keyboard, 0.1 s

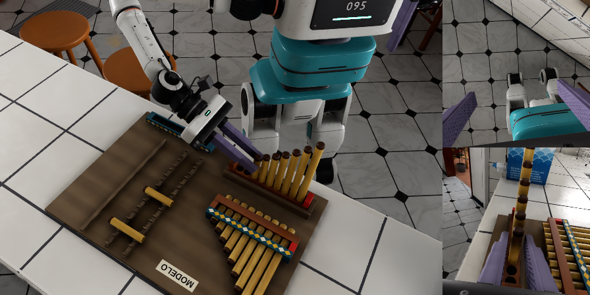R 101 665 503, 78 42 -47, -52 0 -86, 24. L 456 467 693, 0 100 0, -99 0 -17, 128. Base. Camera 1668, 3 77 63, 100 -4 0

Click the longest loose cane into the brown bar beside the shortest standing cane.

R> a1 z5
